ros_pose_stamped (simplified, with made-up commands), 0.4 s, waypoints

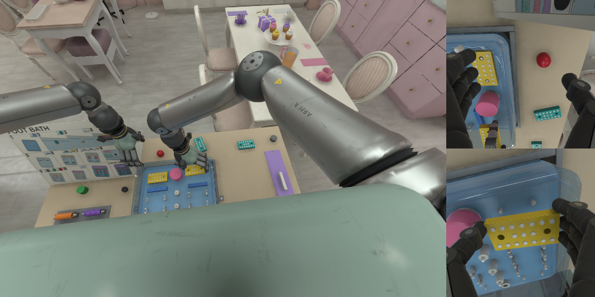R 399 89 107, -9 -14 -99, -11 -98 15, 86, tips 0 -50 145, 23 45 147, 0 53 147, -23 55 146. L 478 318 152, -1 0 -100, 99 -12 -1, 104, tips 0 62 145, 23 -60 147, 0 -60 147, -23 -60 147. Base. Camera 119 -3 782, 46 -6 -88, -12 -99 0
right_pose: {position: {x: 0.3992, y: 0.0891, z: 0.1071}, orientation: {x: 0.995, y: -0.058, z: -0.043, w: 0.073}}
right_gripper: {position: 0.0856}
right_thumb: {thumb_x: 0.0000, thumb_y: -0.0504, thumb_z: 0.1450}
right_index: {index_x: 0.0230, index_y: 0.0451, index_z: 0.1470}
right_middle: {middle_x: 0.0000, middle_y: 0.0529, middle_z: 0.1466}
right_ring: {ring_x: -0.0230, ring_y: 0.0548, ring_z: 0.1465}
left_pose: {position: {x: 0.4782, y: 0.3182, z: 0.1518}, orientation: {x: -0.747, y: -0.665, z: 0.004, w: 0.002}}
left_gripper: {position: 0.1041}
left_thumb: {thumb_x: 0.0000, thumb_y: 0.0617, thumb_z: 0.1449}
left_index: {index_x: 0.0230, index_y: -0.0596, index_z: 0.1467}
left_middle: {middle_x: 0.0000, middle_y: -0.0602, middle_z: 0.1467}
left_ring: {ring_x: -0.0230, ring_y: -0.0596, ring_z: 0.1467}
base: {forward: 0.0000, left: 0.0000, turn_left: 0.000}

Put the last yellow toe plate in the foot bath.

right_pose: {position: {x: 0.3995, y: 0.0911, z: 0.0871}, orientation: {x: 0.995, y: -0.058, z: -0.041, w: 0.070}}
right_gripper: {position: 0.0706}
right_thumb: {thumb_x: 0.0000, thumb_y: -0.0380, thumb_z: 0.1448}
right_index: {index_x: 0.0230, index_y: 0.0450, index_z: 0.1470}
right_middle: {middle_x: 0.0000, middle_y: 0.0448, middle_z: 0.1470}
right_ring: {ring_x: -0.0230, ring_y: 0.0440, ring_z: 0.1473}
left_pose: {position: {x: 0.4780, y: 0.3171, z: 0.1511}, orientation: {x: -0.747, y: -0.664, z: 0.003, w: 0.003}}
left_thumb: {thumb_x: 0.0000, thumb_y: 0.0619, thumb_z: 0.1444}
left_index: {index_x: 0.0230, index_y: -0.0604, index_z: 0.1465}
left_middle: {middle_x: 0.0000, middle_y: -0.0599, middle_z: 0.1461}
left_ring: {ring_x: -0.0230, ring_y: -0.0599, ring_z: 0.1466}
base: {forward: 0.0000, left: 0.0001, turn_left: 0.000}
